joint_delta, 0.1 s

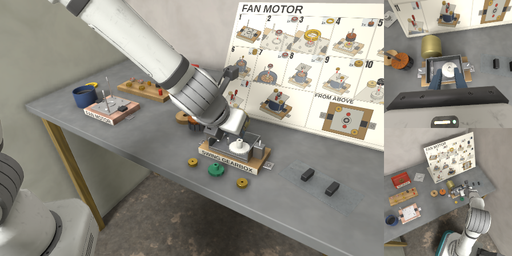R joints 83 15 127 77 24 72, 210 -496 98, 46 -45 -77, -69 -72 1, 29. Torso joints 498. Base. Camera -285 -359 461, 82 -6 -56, -12 -99 -8

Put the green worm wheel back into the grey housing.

R526473571590500392500 B500500500
